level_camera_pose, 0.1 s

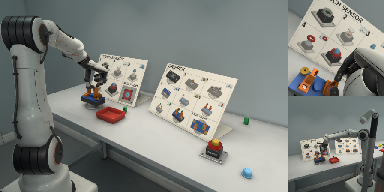R -285 397 1119, -3 100 4, 62 -1 78, 7, tips 24 45 155, 25 82 157, 9 65 89, -15 61 79, -31 60 72. Base. Camera 521, 0 37 93, 100 1 0
R429599530497600504562499578007t500500500i500500500m500500500r500500500l500500500 B500500500

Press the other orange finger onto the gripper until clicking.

R429598530497600504562499578000t503524488i505479488l501500500
